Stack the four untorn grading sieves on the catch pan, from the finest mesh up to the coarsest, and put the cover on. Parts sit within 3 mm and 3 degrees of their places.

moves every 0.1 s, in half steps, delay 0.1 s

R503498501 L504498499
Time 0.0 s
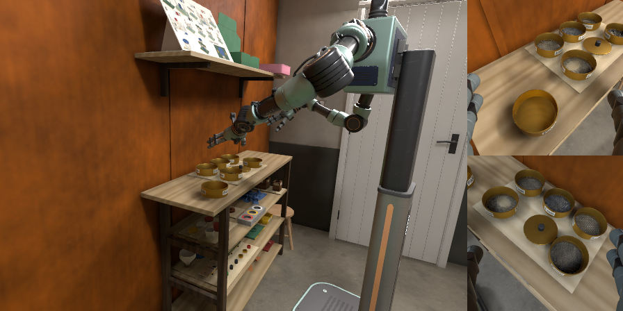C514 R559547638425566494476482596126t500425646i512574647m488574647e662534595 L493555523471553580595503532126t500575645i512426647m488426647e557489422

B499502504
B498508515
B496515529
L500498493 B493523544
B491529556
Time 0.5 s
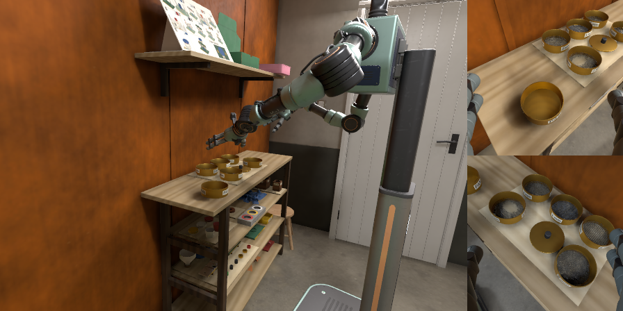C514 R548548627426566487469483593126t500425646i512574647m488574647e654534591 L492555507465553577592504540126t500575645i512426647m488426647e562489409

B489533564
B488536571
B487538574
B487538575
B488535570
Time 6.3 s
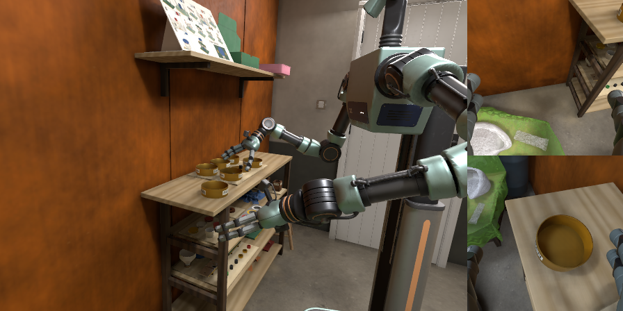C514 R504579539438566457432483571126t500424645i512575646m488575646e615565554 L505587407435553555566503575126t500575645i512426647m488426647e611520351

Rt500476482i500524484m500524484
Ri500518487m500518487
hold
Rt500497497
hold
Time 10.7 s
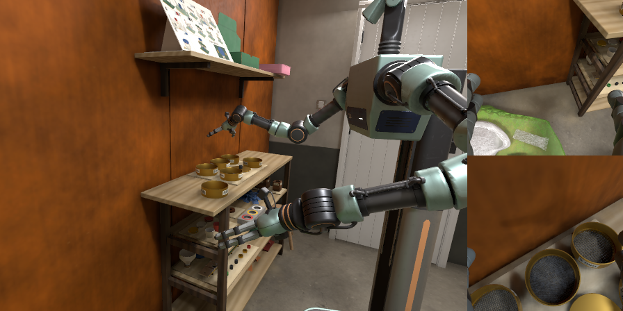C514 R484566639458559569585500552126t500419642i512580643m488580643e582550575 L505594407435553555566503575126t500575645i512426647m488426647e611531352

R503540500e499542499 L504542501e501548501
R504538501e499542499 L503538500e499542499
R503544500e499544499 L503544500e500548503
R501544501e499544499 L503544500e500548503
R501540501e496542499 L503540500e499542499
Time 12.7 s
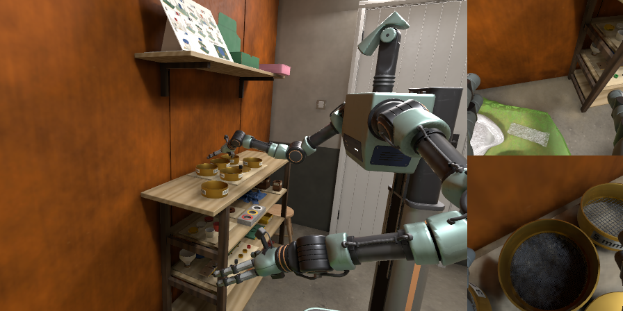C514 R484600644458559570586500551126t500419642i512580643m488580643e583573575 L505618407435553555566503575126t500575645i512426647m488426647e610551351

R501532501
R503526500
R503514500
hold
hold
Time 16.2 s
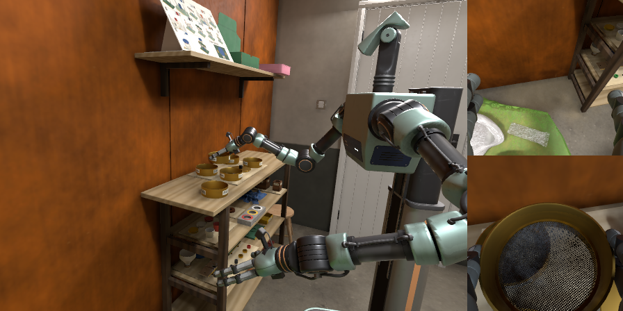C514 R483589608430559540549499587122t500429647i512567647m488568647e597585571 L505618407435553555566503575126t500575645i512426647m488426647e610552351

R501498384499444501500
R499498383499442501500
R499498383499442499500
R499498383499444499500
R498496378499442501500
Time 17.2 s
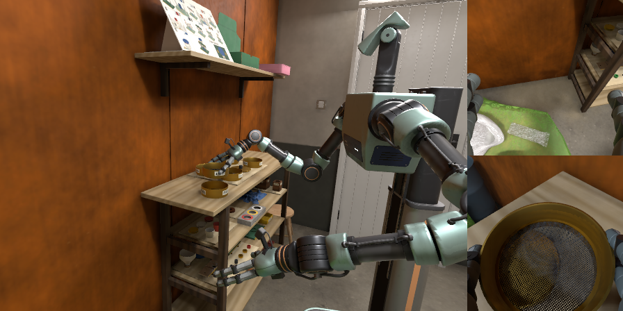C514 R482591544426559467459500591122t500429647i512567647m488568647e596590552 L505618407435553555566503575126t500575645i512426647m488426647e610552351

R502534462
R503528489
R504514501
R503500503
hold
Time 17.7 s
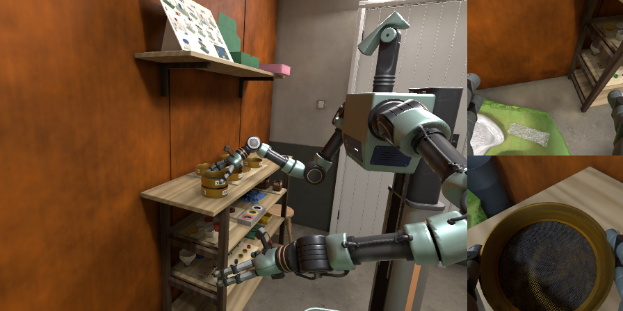C514 R482596539428559463455500589122t500429647i512567647m488568647e597591548 L505618407435553555566503575126t500575645i512426647m488426647e610552351

hold
R501494501493500496500
R503492503486500491500t500510503m500486503
R503492506483500491500
R503492506487500493500
R503494503493500496500
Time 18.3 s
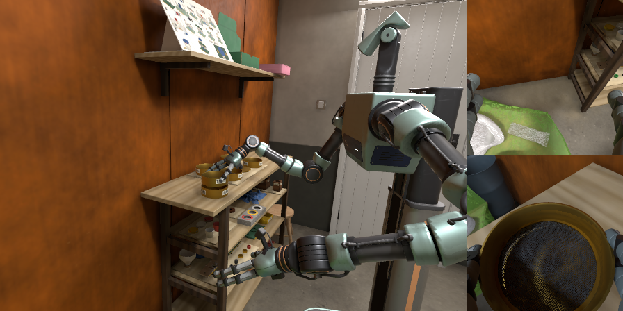C514 R482595539431559458455511589122t500429647i512567647m488568647e595590551 L505618407435553555566503575126t500575645i512426647m488426647e610552351

R503496500496500499500
hold
hold
R501498501506500503500
R503498500511500506500
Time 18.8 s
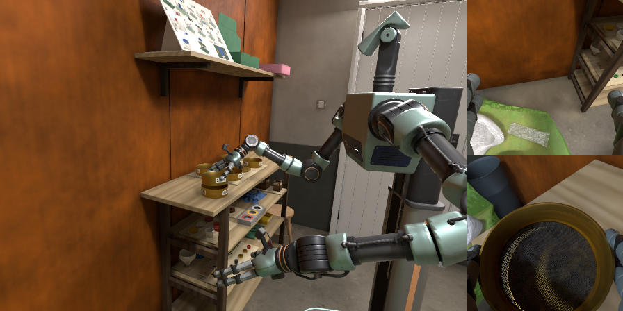C514 R482595539432559457455513588122t500428647i512567647m488568647e595590552 L505618407435553555566503575126t500575645i512426647m488426647e610552351

R504500499513500507500
R504500499510500507500
hold
R503498503501500501500
hold
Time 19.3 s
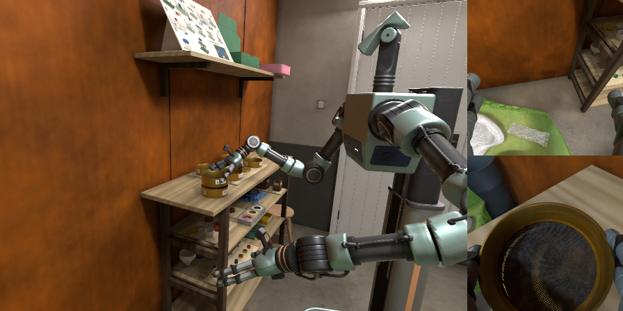C514 R482596538429559461455504589122t500428647i512567648m488567647e597591549 L505618407435553555566503575126t500575645i512426647m488426647e610552351

hold
hold
R503502500
R503506500
R503508500
R501506501
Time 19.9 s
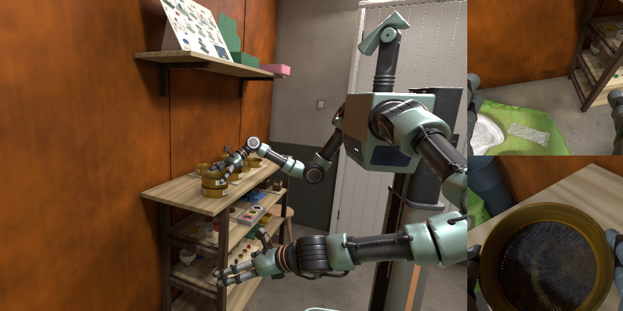C514 R482597538429559462455504589122t500428647i512567648m488567647e597591549 L505618407435553555566503575126t500575645i512426647m488426647e610552351

R503508503
R504508501
R504508501
R503510500
R501496501
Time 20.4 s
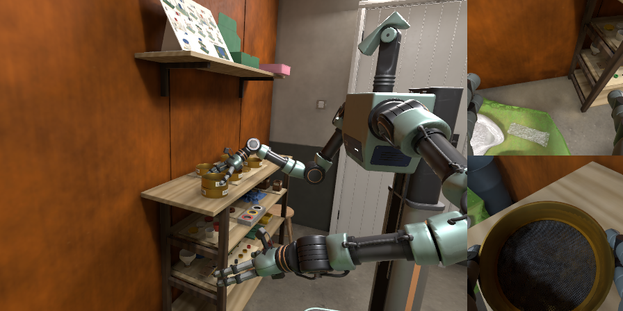C514 R482599539429558461455504589122t500428646i512567647m488567647e598591549 L505618407435553555566503575126t500575645i512426647m488426647e610552351

hold
hold
hold
R504496501
hold
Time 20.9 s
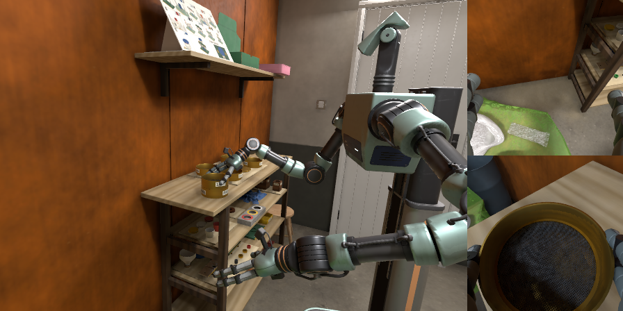C514 R482598538429559461455504589122t500428646i512567648m488567647e597591549 L505618407435553555566503575126t500575645i512426647m488426647e610552351

R503498503496500501500
R503498506489500503500
R503498508487500501500
R504500510
R504500507500500500500
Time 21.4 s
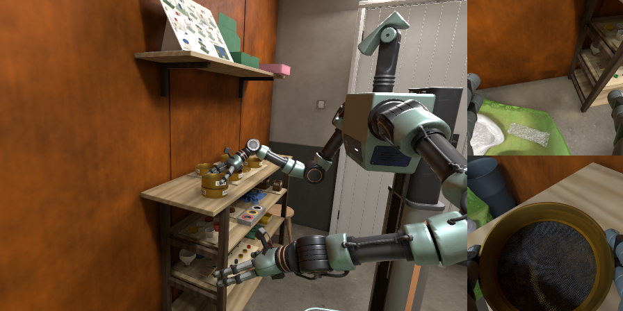C514 R482598540428556458455509589122t500428646i512567648m488567647e598591552 L505618407435553555566503575126t500575645i512426647m488426647e610552351

R503502503506500500500
R501502499508500500500t500509503m500486503
R503502497510500499500
R504502499507500499500
R503504500
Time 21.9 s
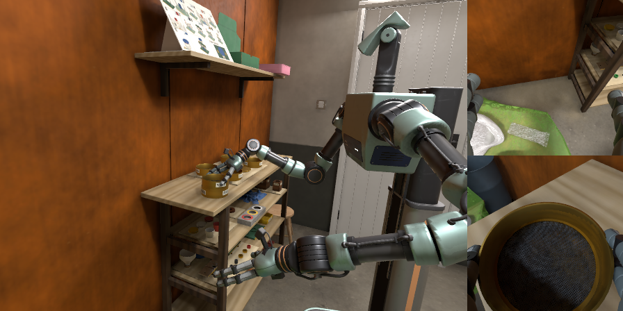C514 R482600539429559461455504589122t500428646i512566648m488567648e598591550 L505618407435553555566503575126t500575645i512426647m488426647e610552351

R501506499
R501506501
hold
hold
R501498501
hold
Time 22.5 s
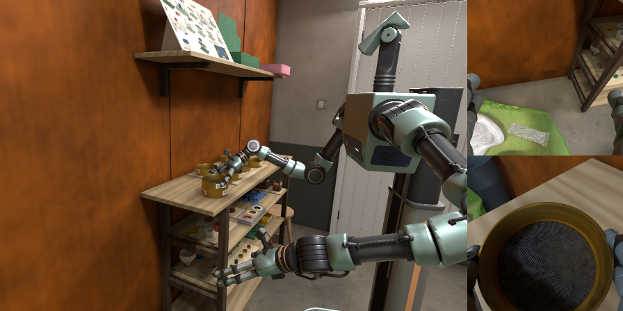C514 R482601539429559462455503589122t500428646i512566648m488567648e598592549 L505618407435553555566503575126t500575645i512426647m488426647e610552351

hold
hold
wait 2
R503498500500502500500t500506502i500495501m500493502
Rt500501500i500499500m500499500
R503496500500502500500t500499500i500501500m500501500
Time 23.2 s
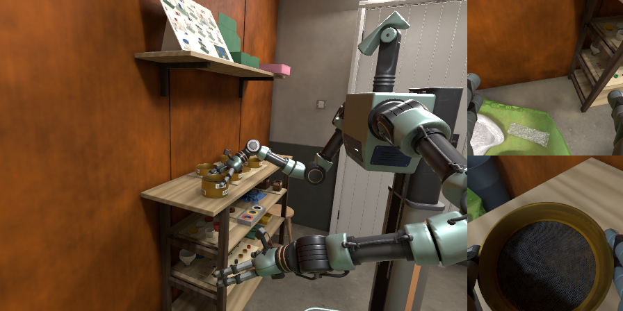C514 R482601539428559463456503590123t500427646i512567647m488567647e598592549 L505618407435553555566503575126t500575645i512426647m488426647e610552351

R503492503497504500500t500497499i500503500m500503500
R507476504t500496499i500504501m500504501
R514460511500502500500t500494497i500508498m500508498
R527442533500508500500t500497498i500507497m500507497
R539438554500516500500t500498499i500506497
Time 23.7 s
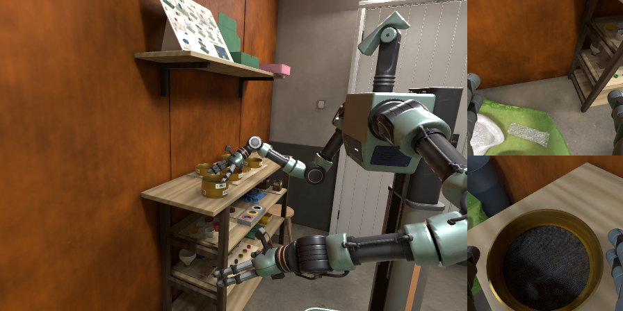C514 R485593542427559465459504591126t500421643i512574646m488575646e599592551 L505618407435553555566503575126t500575645i512426647m488426647e610552351

R549456581501526499500m500503498
R555476604501536499500
R556492613500544497500
R553500613499546499500
R552502612500550500500
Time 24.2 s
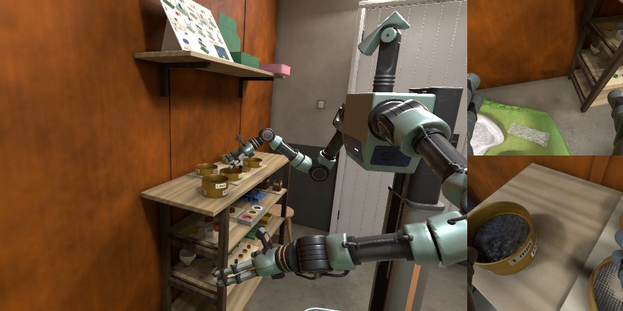C514 R498587568421560491491504600126t500420643i512578645m488578644e613591571 L505618407435553555566503575126t500575645i512426647m488426647e610552351

R553502613501552499500
R552500609500554497500
R550500611500556497500
R549502609500556497500
R548502608501554499500
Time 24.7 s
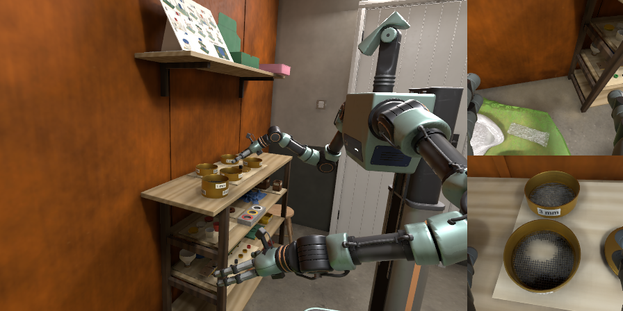C514 R511588599427562529539503592126t500420643i512578644m488578644e626584588 L505618407435553555566503575126t500575645i512426647m488426647e611552351

R550502611503556497500
R552502615500556497500
R550502613500552497500
R549502612501550499500
R550502613501548499500
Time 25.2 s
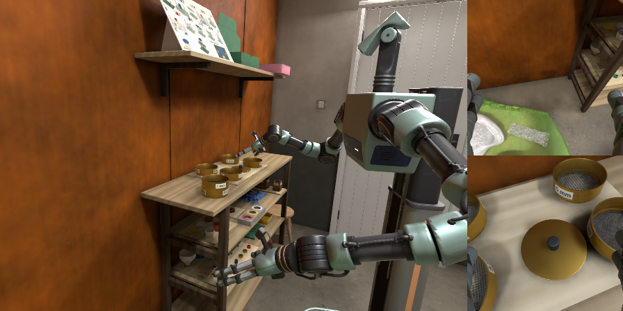C514 R525589630451563560578502563126t500420643i512578644m488578644e630575599 L505618407435553555566503575126t500575645i512426647m488426647e610552351

R550504611500542497500
R548508608500538497500
R542514594501530499500
R531520565501518499500
R520524537
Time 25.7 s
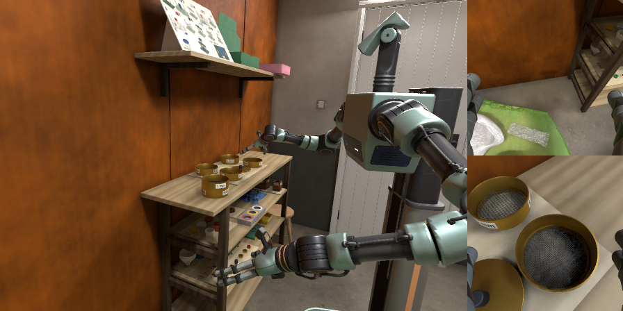C514 R536592655471563572593500537126t500420643i512578644m488578644e631566606 L505618407435553555566503575126t500575645i512426647m488426647e610552351

R510516516
R504504504
hold
hold
R499516507
R496534513
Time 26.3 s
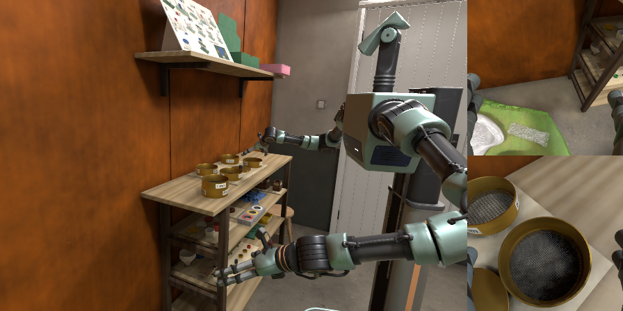C514 R537595657472563572593500537126t500420643i512578644m488578644e632567606 L505618407435553555566503575126t500575645i512426647m488426647e610552351

R496544513
R497544508501500501500
R499538504
R501528501
R501516501
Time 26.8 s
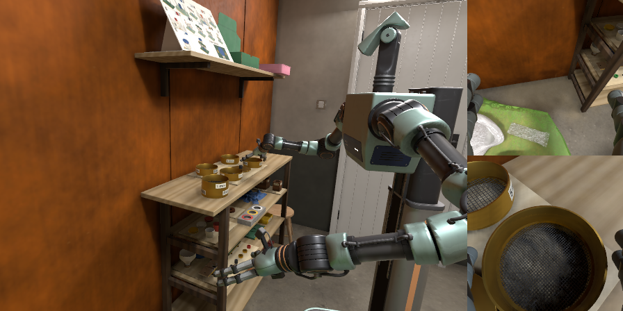C514 R536606660472563572593500537126t500420643i512578644m488578644e630573601 L505618407435553555566503575126t500575645i512426647m488426647e610552351

hold
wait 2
Rt500509502i500495502m500496502
hold
Rt500507502m500496502
Ri500495501m500497501
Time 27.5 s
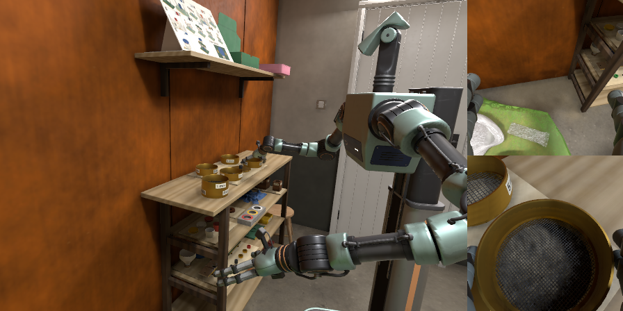C514 R535607660472563572593500537126t500428645i512574646m488575646e630573601 L505618407435553555566503575126t500575645i512426647m488426647e610552351

Rt500499501i500494501m500493501
Rt500499500
Ri500495500m500495500
Rt500502501i500499500m500499500
Rt500509503i500496502m500496502
Rt500515505i500493503m500492503
R503490500t500515504i500489503m500489503
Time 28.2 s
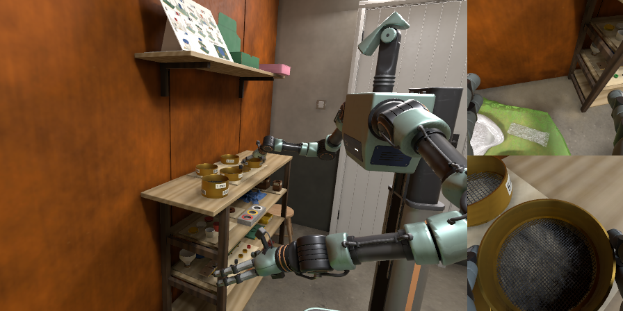C514 R535607660472563572593500537122t500430647i512569647m488569647e630573601 L505618407435553555566503575126t500575645i512426647m488426647e610552351

R503476500i500487503m500488503
R499458493500498500500m500487503
R492442477500494500500
R480440449500486500500
R466452418500476500500
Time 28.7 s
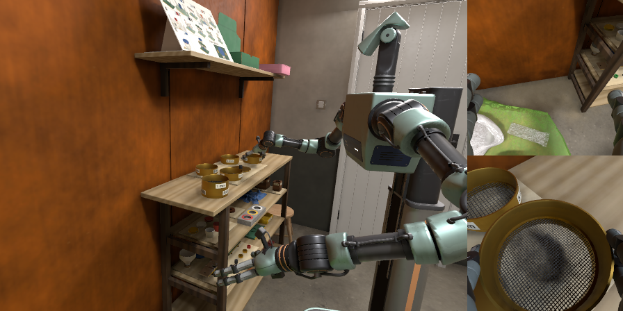C514 R533597655468563571591500541120t500431647i512568647m488568647e630569604 L505618407435553555566503575126t500575645i512426647m488426647e610552351

R460466397500466500500
R455474387500460500500
R455482389500458500500
R452484387500452500500
R454484388499450501500
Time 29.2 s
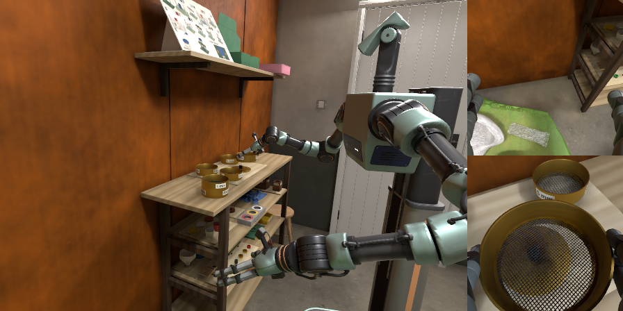C514 R521591626446563555571499571120t500431647i512568647m488568647e629577597 L505618407435553555566503575126t500575645i512426647m488426647e610552351

R452484387499446501500
R454484388499446501500
R454484388500446500500
R452484389500446500500
R452484389500444500500
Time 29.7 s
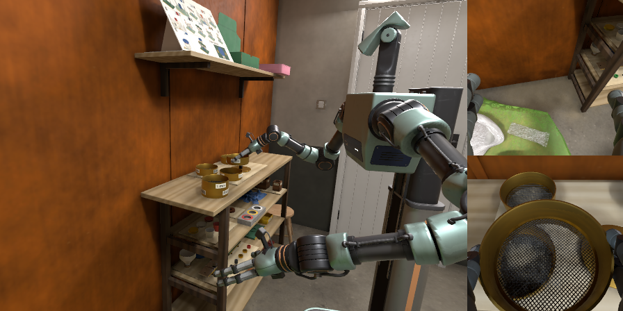C514 R507587596426563523529499596120t500431647i512568647m488568647e622585586 L505618407435553555566503575126t500575645i512426647m488426647e610552351

R454486391499446501500
R452486392499448501500
R451484391500450500500
R451482388500452500500
R452486389500456500500
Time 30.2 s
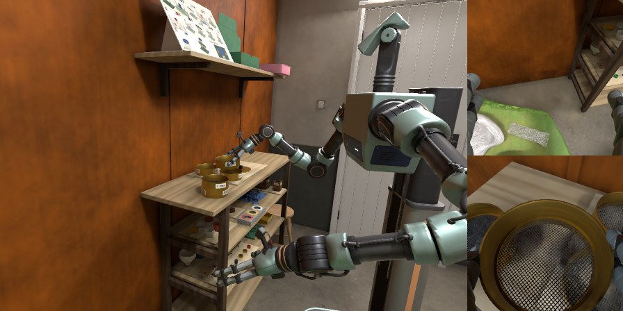C514 R494584566423563487483500599120t500431647i512568647m488568647e605590568 L505618407435553555566503575126t500575645i512426647m488426647e610552351

R451486388500458500500
R455496398500466500500
R462510414499474501500
R476522442500484500500
R490528473500494500500
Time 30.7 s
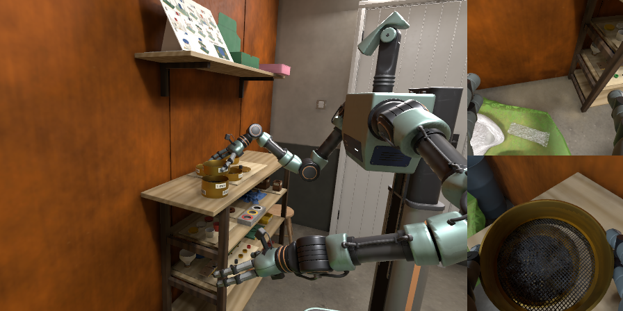C514 R482585540430563467456500590120t500431647i512568647m488568647e591588549 L505618407435553555566503575126t500575645i512426647m488426647e610552351

R500524492
R503512500
R503500503
hold
hold
hold
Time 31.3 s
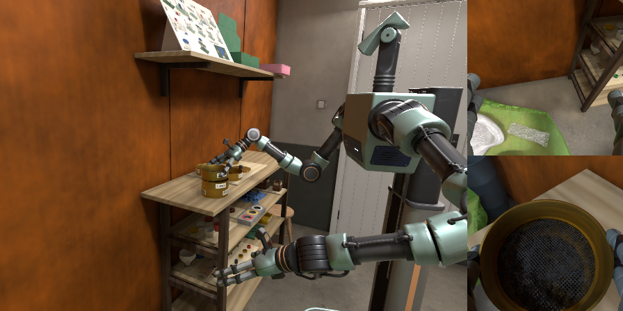C514 R482589539430563466456500590120t500431647i512568647m488568647e592589547 L505618407435553555566503575126t500575645i512426647m488426647e610552351

hold
R503496503
Rt500510503
hold
R503498503
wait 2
R507500501499500504500
R510502501499500507500
R508506503499500507500
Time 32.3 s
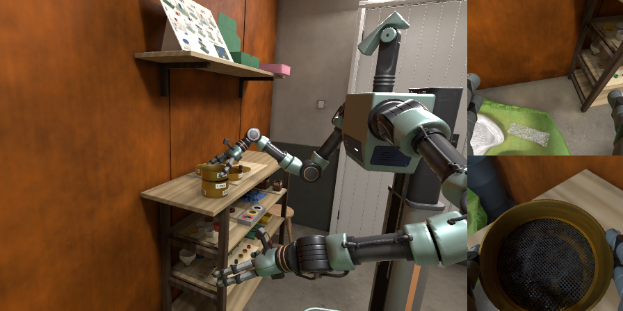C514 R483589539429562466456499590120t500430647i512568647m488568647e594590548 L505618407435553555566503575126t500575645i512426647m488426647e610552351

R504506501
R501508501
R503508500
R504508501
R503506500
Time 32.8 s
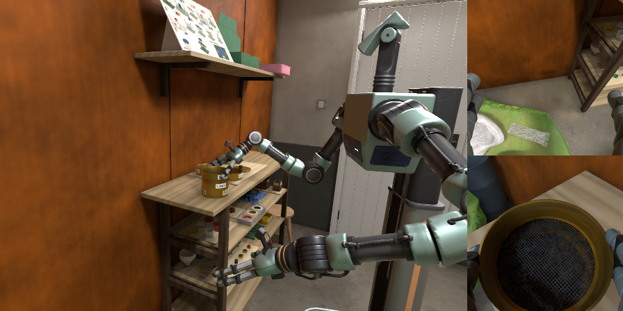C514 R483591539428560466456499590120t500430647i512568647m488568647e596591548 L505618407435553555566503575126t500575645i512426647m488426647e610552351

R501508501
R501506501
R504504501
hold
hold
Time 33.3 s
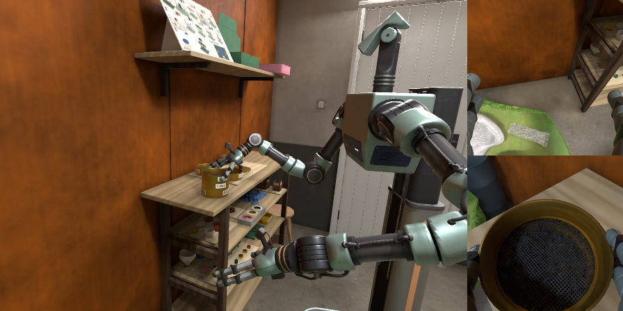C514 R483593539428560466456498590120t500430647i512568647m488568647e597591547 L505618407435553555566503575126t500575645i512426647m488426647e610552351

hold
Rt500508502i500491502m500491502
R501500501500502500500t500503501i500497501m500497501
R501498501500504500500t500499500i500501500m500501500
R503494503t500498500i500503500m500503500
R507478504t500497500i500503500m500504500
R513458510500502500500t500497499i500504499m500504499
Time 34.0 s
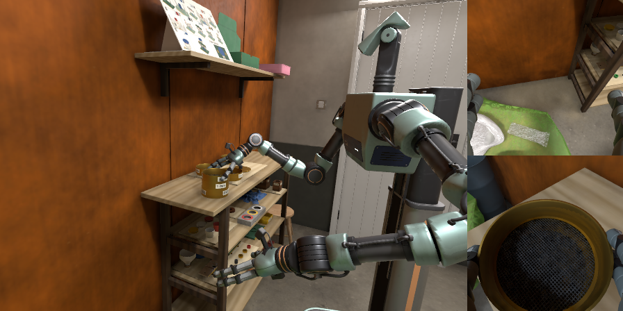C514 R483592539427560467458498591126t500427646i512570647m488570647e597591547 L505618407435553555566503575126t500575645i512426647m488426647e610552351

R514444531500510500500t500494498i500507498m500507498
R508442557499518501500t500495497i500506497m500506497
R495462589499528501500i500505498
R482488610499534501500
R477508619500538500500
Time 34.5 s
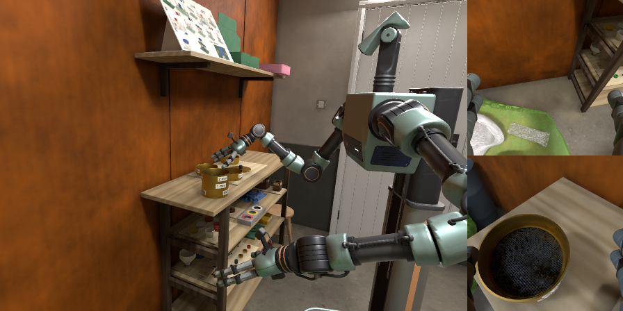C514 R484581554423560479473499596126t500421643i512577645m488577644e595589559 L505618407435553555566503575126t500575645i512426647m488426647e610552351

R475514617500540500500t500499500
R475516614499540501500
R474516616500540503500
R474518616501540501500
R474518613500536500500
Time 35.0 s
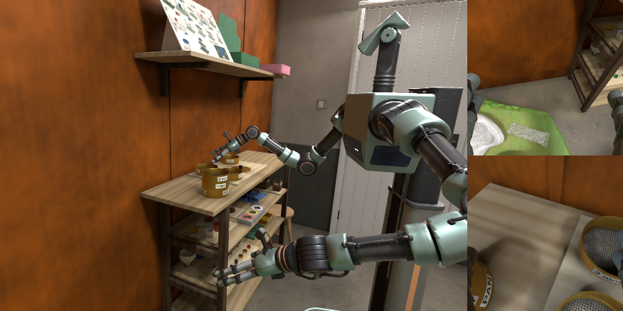C514 R476585585420559507508500600126t500420643i512579644m488578644e594584570 L505618407435553555566503575126t500575645i512426647m488426647e610552351

R475522606500532500500
R480526593500526503500
R487530566501516501500
R494528537500508500500
R499516516
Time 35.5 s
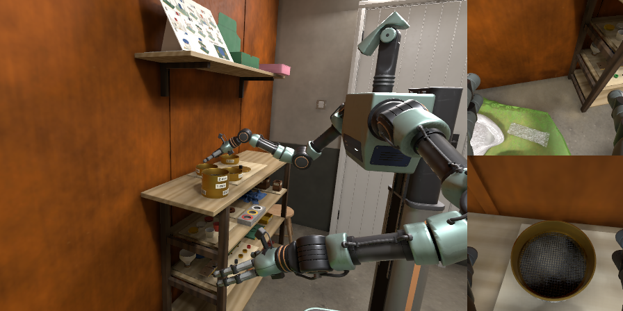C514 R470593609423559524530500595126t500420643i512579644m488578644e590579575 L505618407435553555566503575126t500575645i512426647m488426647e610552351

hold
hold
hold
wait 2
R501498499
R501500499
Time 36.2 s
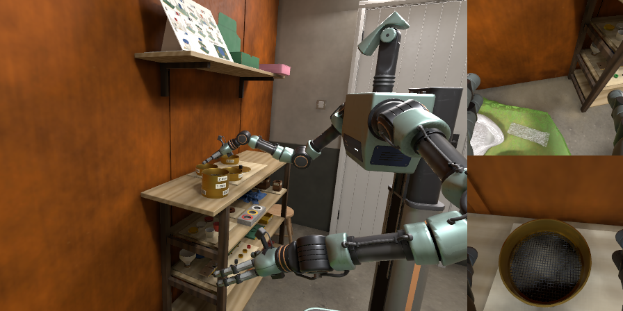C514 R470594610423559525531500595126t500420643i512579644m488578644e590579574 L505618407435553555566503575126t500575645i512426647m488426647e610552351

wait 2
R503498500
hold
R499508501
R490524504
R486538506
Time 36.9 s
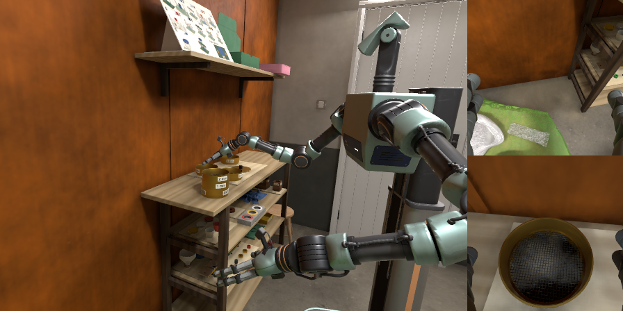C514 R469597610423559525531500595126t500420643i512579644m488578644e589579574 L505618407435553555566503575126t500575645i512426647m488426647e610552351

R486544506
R492542503
R497532503
R501522501
hold
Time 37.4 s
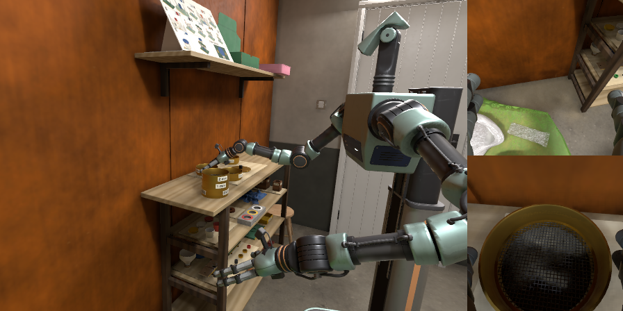C514 R467607611423559525531500595126t500420643i512579644m488578644e587578572 L505618407435553555566503575126t500575645i512426647m488426647e610552351

hold
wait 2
Rt500507502i500494502m500497502
Ri500493502
Rm500496502
Rt500502501i500495501m500495502
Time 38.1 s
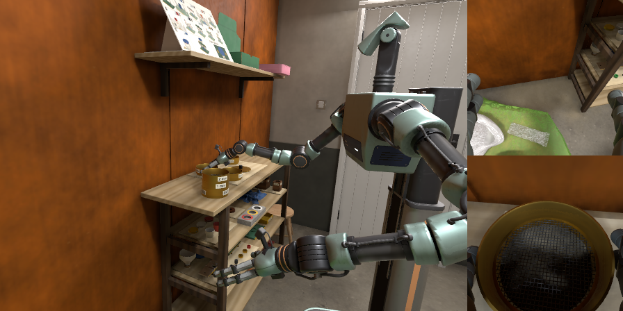C514 R467607611423559525531500595126t500427645i512573646m488576646e587579572 L505618407435553555566503575126t500575645i512426647m488426647e610552351

Ri500494501m500495501
Rt500503500i500494500m500494500
Rt500503500i500495500m500495500
Rt500499500i500501500m500496500
Rt500499500m500495500
Rt500504501i500496501m500498500
Rt500512503i500491502m500495502
Rt500517504i500487502m500491503
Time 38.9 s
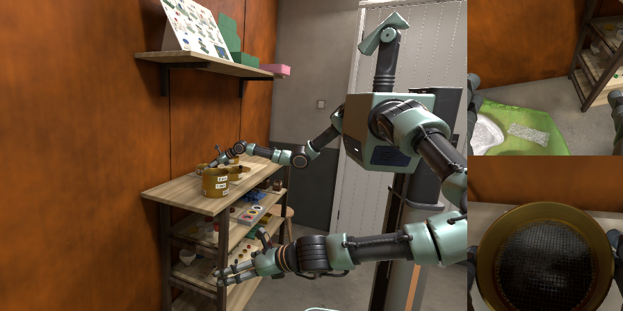C514 R467607611423559525531500595121t500430645i512567647m488568646e587579572 L505618407435553555566503575126t500575645i512426647m488426647e610552351

R501496501t500516504i500487502m500488503
R501484501
R503466500i500486503m500488503
R503440500500496500500
R504420496500490500500
R510406473500482500500
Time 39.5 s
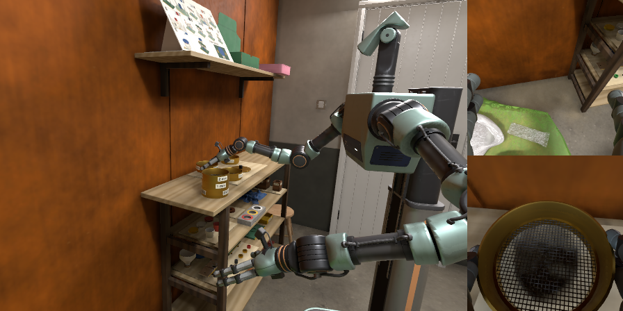C514 R467599611423559523529500596120t500431646i512567646m488567647e587577574 L505618407435553555566503575126t500575645i512426647m488426647e610552351

R516404442500474500500
R522420411500470500500
R527446391500466500500
R529466379499464501500
R529476376499462501500
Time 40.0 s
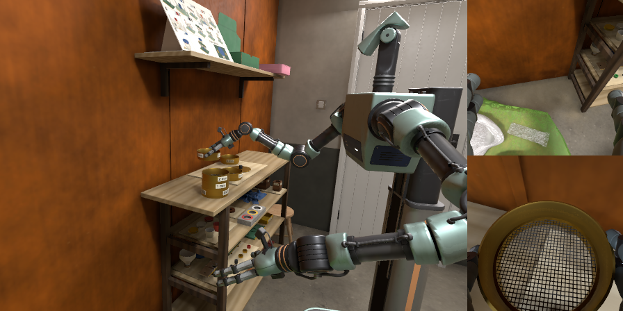C514 R471579590420559503504500600120t500431646i512567646m488567647e589580572 L505618407435553555566503575126t500575645i512426647m488426647e610552351

R530482374500462500500
R529482376500462500500
R529484376500466500500
R527486377499468501500
R526498387497474500500
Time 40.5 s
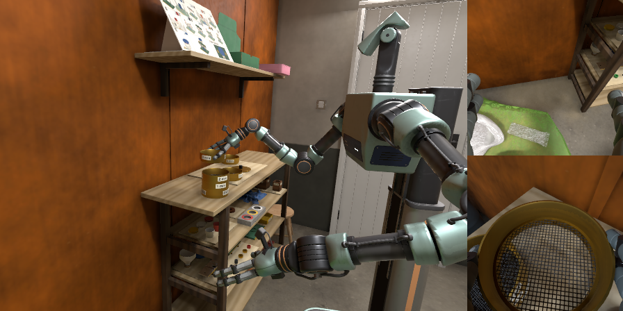C514 R479575556422559478472499596120t500431646i512567646m488567647e589585558 L505618407435553555566503575126t500575645i512426647m488426647e610552351

R523512407499480499500
R516524445500488500500
R507530476
R504520496
hold
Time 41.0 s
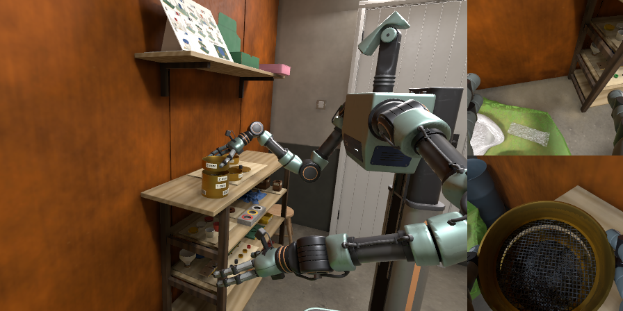C514 R482580539426559468460500592120t500431646i512567646m488567647e592589546 L505618407435553555566503575126t500575645i512426647m488426647e610552351

hold
hold
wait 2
R501498504
hold
R503496503
